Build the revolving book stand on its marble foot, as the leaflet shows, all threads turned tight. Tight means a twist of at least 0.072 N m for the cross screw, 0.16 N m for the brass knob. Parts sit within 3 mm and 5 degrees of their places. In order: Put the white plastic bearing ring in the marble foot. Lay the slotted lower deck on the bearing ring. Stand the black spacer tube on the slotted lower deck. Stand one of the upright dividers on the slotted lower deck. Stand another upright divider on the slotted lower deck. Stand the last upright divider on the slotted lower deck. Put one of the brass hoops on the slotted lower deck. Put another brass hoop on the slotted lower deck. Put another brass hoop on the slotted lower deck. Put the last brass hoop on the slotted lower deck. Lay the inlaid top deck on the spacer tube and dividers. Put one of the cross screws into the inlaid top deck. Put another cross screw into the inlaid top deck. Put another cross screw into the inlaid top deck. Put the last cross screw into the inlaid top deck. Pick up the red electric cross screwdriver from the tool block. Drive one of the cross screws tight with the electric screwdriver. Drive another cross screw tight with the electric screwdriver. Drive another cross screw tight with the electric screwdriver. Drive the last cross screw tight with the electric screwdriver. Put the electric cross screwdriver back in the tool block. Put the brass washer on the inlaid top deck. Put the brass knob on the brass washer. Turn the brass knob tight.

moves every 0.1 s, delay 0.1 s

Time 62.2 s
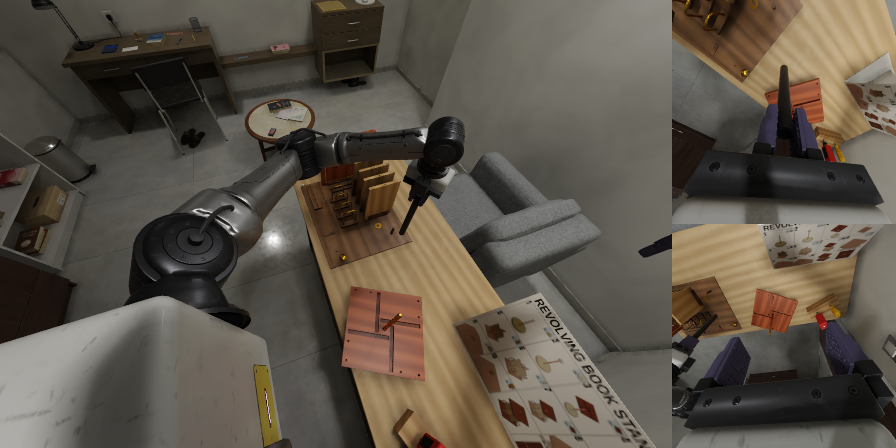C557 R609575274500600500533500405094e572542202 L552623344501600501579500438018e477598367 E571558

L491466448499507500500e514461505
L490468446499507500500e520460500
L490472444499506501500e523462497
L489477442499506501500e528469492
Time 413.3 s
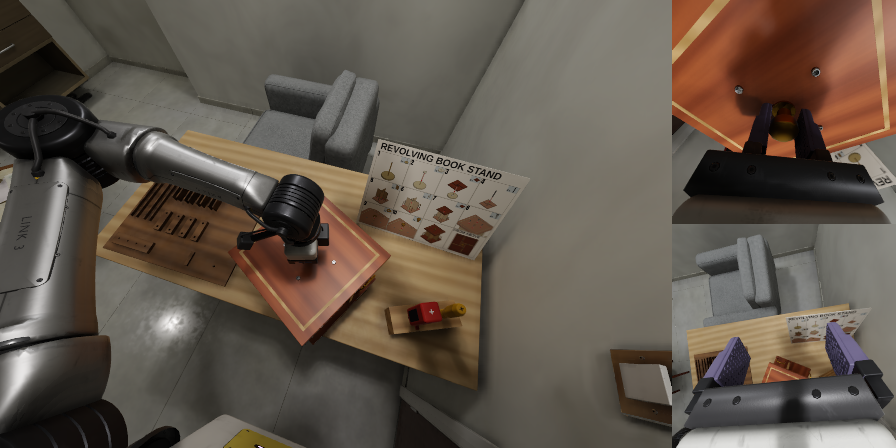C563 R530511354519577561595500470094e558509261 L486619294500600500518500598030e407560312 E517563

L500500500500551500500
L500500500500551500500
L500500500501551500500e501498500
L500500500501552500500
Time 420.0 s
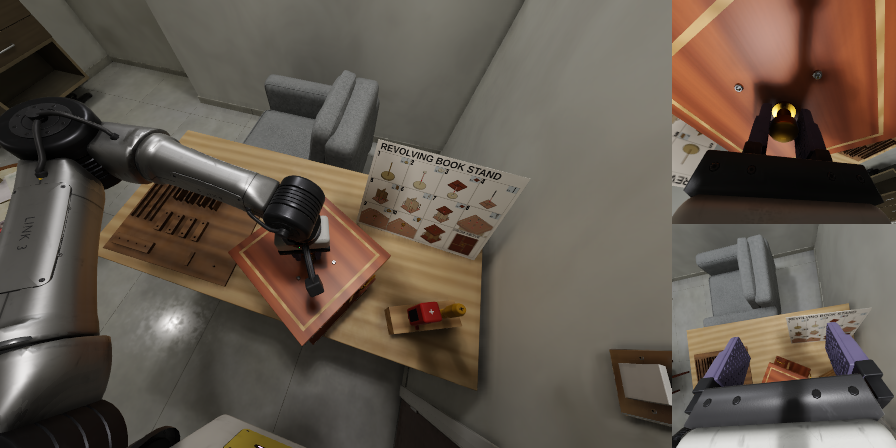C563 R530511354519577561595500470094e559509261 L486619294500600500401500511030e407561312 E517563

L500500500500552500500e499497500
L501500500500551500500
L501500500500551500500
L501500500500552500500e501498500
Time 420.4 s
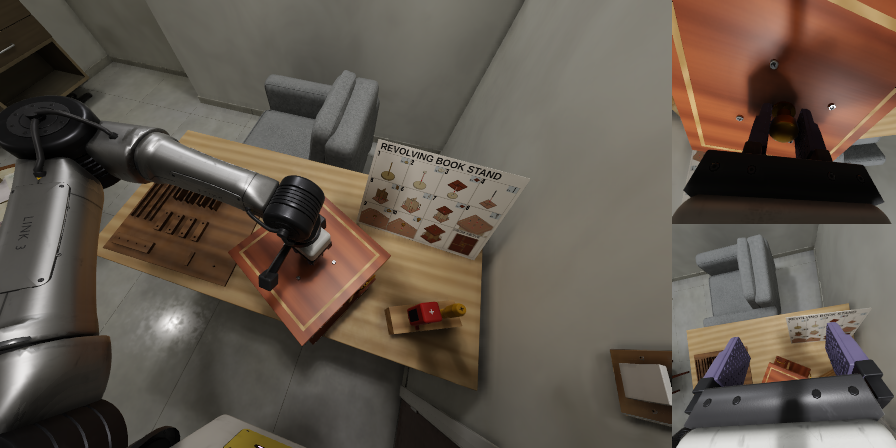C563 R530511354519577561595500470094e559509261 L485619294500600500437500578030e407560312 E517563

L501500500500551500500
L501500500500551500500
L501500500500551500500e501497500
L501500500500551500500
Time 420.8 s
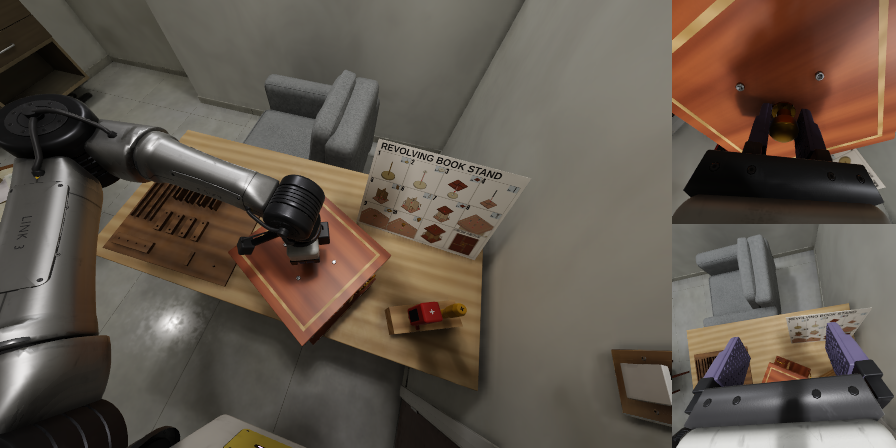C563 R527513353520577561595500469094e554512260 L482622293500600500510500600030e404562311 E517563

L501500500500551500500
L501500499500551500500
L501500499500552500500e502498500
Re501498500 L501500499500552500500
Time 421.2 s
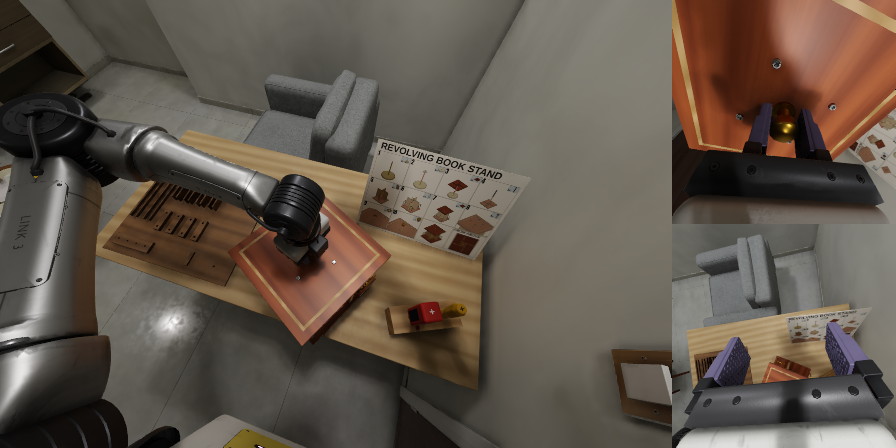C563 R527513353520577561595500469094e554512260 L482622293500600500576500564030e404562311 E517563

L501500499500551500500
L501500499500551500500
L500500499500551500500
L500500499500552500500e499498500
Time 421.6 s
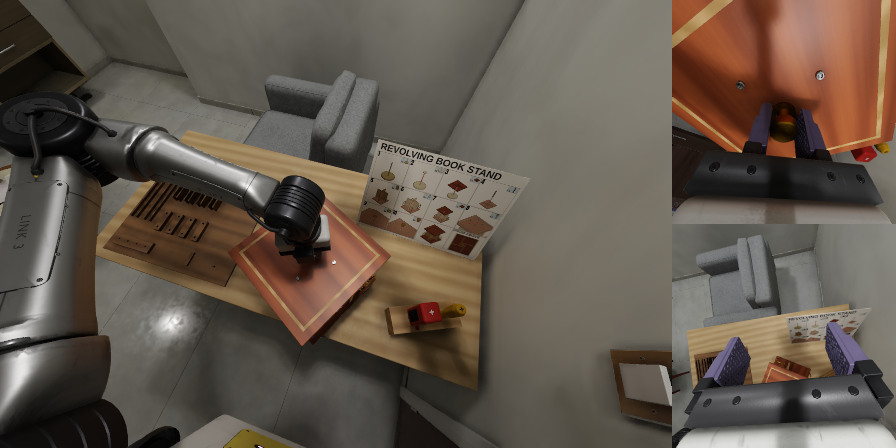C563 R530511354519577561595500470094e558509261 L486619294500600500600500494030e407559312 E517563

L500500499500552500500
L500500499500551500500
L500500499500551500500e500498500
L500500499500551500500
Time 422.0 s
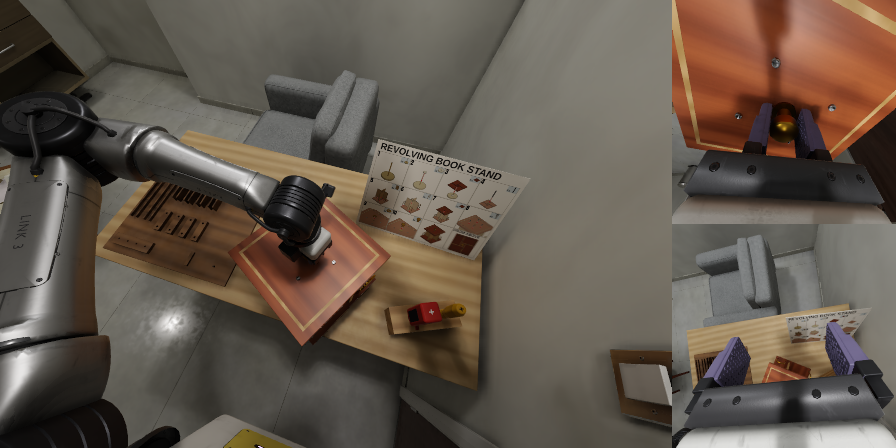C563 R530511354519577561595500470094e558509261 L486619294500600500567500426030e407559312 E517563

L500500499500545500500
L500500499500536500510
L500500500500521500509
hold
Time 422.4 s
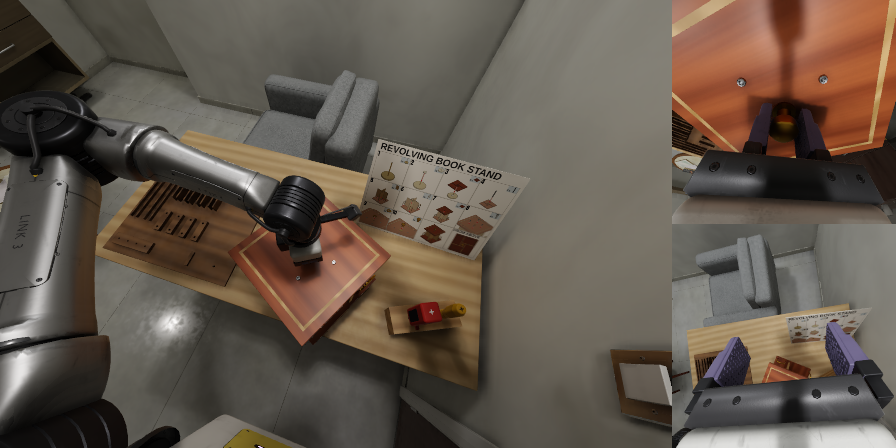C563 R530511354519577561595500470094e558509261 L486619294500600500512500401030e407559312 E517563

L500500500500501500500
hold
hold
hold
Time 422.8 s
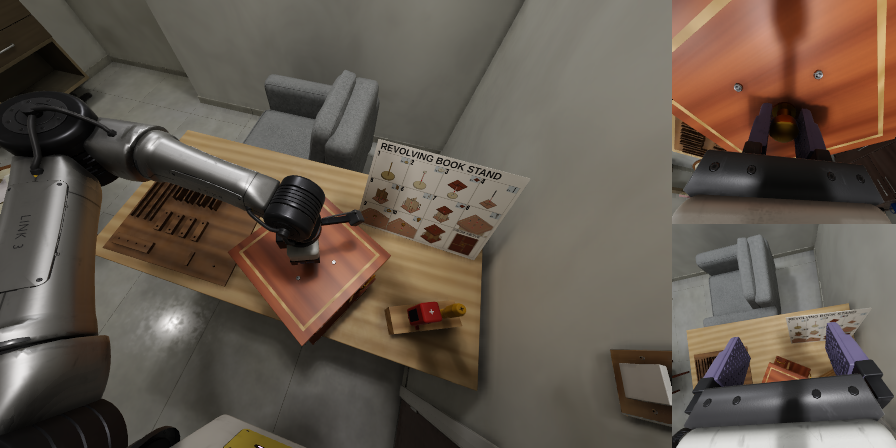C563 R530511354519577561595500470094e558509261 L486619294500600500509500400032e407559312 E517563

hold
hold
hold
L500500500500485500500e500497500
L500500500500469500500
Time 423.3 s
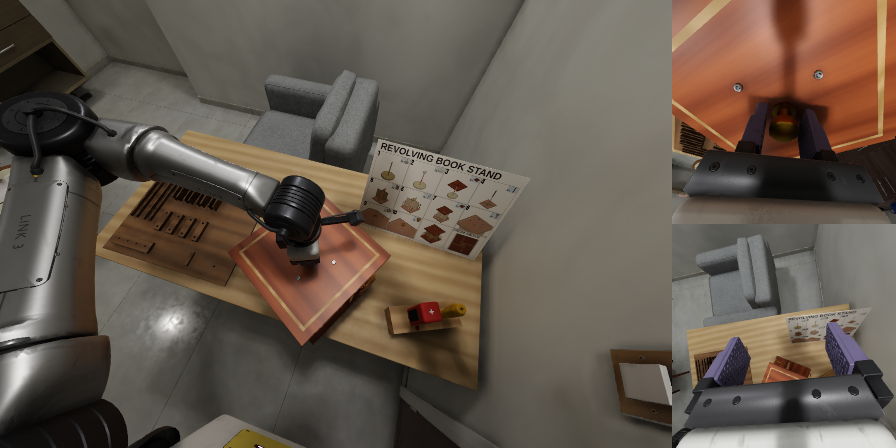C563 R530511354519577561595500470094e558509261 L486619294500600500512500401039e407558312 E517563

L500500500500458500500
L500500500500452500500e500500500
L500500500500449500500
L500500500500449500500
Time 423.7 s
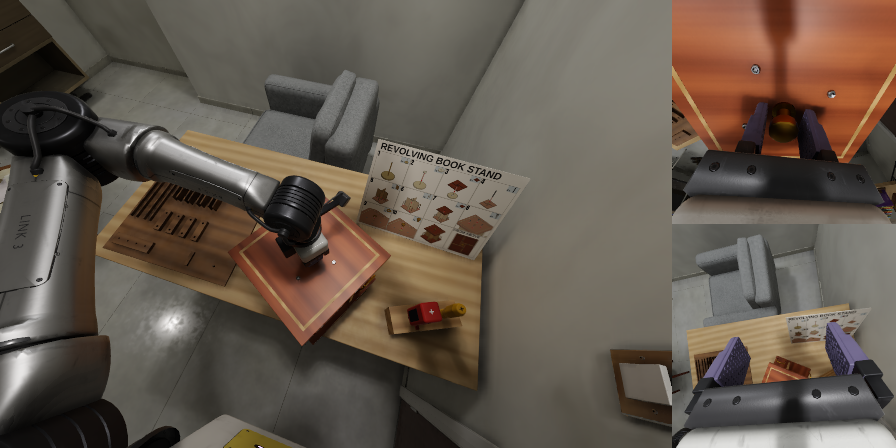C563 R530511354519577561595500470094e558509261 L486619294500600500570500429039e407558312 E517563

L500500500500449500500e500500500
L500500500500448499500
L500500500500448499500
L500500499500449500500e501500500
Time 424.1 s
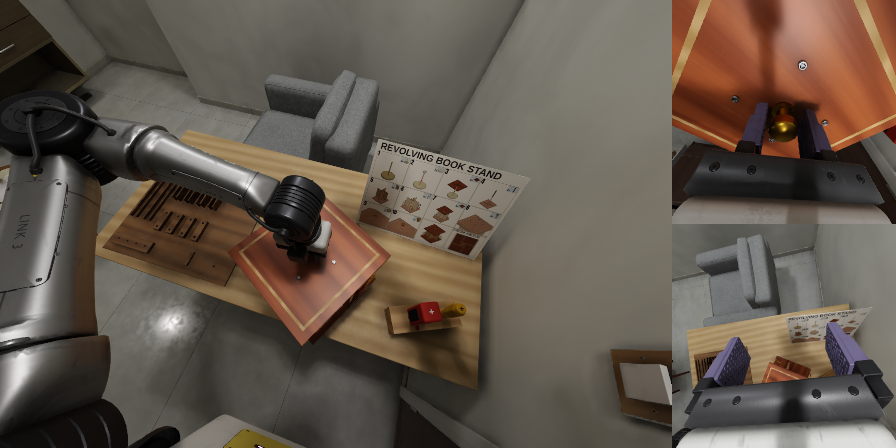C563 R530511354519577561595500470094e558509261 L486619294500600500600500498039e407559312 E517563

L500500500500449500500
L500500500500449500500
L500500500499449500500
L500500500500449500500e501499500
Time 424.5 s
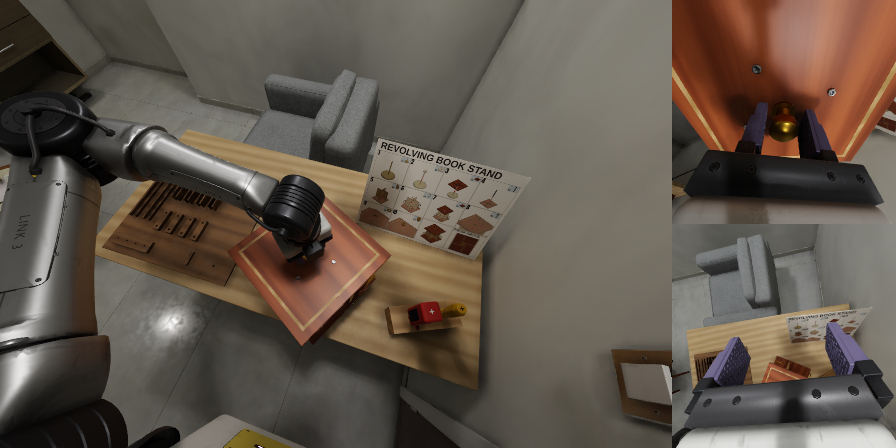C564 R527513353520577561595500469094e554511259 L482622293500600500573500568039e404562311 E517563

L500500500500449500500
L500500500500449500500
L500500500500448500500
L500500500500449500500e501499500
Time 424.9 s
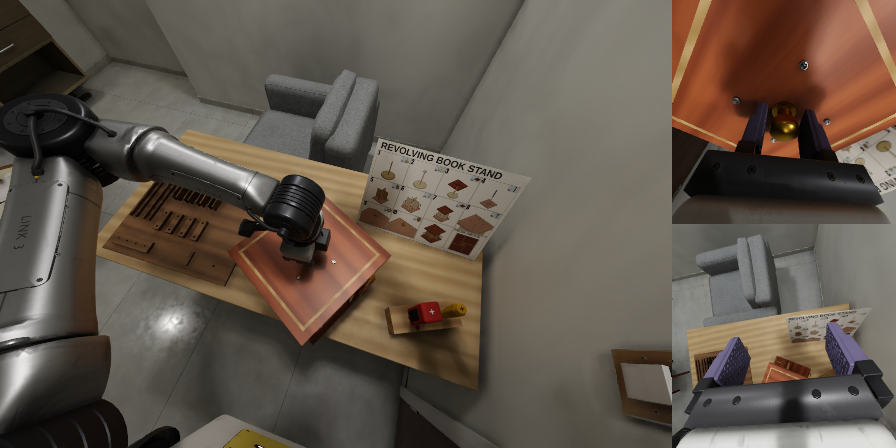C563 R527513353520577561595500469094e554511259 L482622293500600500505500600039e404563311 E517563

L500500500500449500500
L500500500500449500500
L500500500500449500500
L500500500500449500500e500499500
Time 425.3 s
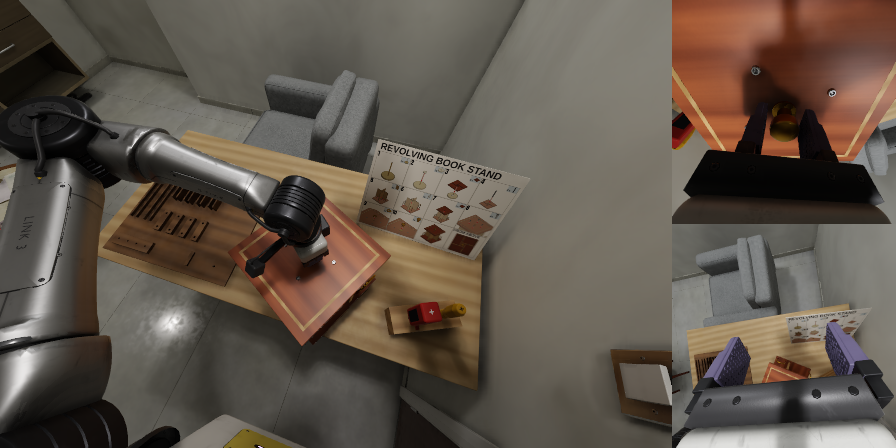C563 R530511354519577561595500470094e558509261 L486619294500600500433500575039e407561312 E517563

L500500500500449500500
L500500500500448500500
L500500500500449500500
L500500500500450500500e500499500
